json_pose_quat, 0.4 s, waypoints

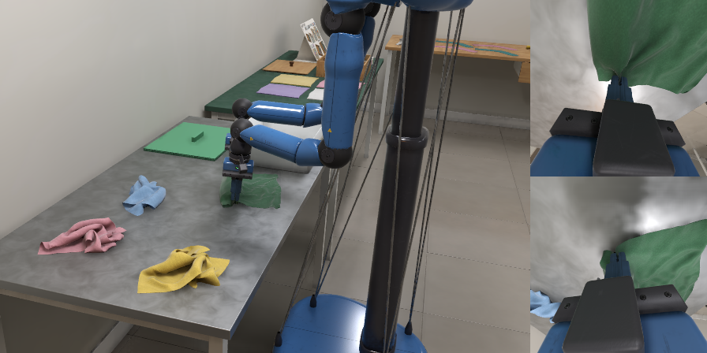R 466 -103 838, 8 2 -100, -96 -26 -8, 2. L 390 130 838, 7 2 -100, -96 -26 -8, 4. Base. Camera -140 1739 1612, 24 -89 -38, -96 -27 4
{"right": {"position": [0.466, -0.103, 0.838], "rotation": [0.033, -0.794, 0.606, -0.025], "gripper": 0.002}, "left": {"position": [0.390, 0.130, 0.838], "rotation": [0.032, -0.792, 0.609, -0.023], "gripper": 0.004}, "base": [0.000, 0.000, 0.000]}

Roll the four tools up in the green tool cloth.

{"right": {"position": [0.476, -0.099, 0.852], "rotation": [0.055, -0.793, 0.605, -0.040], "gripper": 0.000}, "left": {"position": [0.402, 0.132, 0.852], "rotation": [0.050, -0.791, 0.608, -0.040], "gripper": 0.005}}
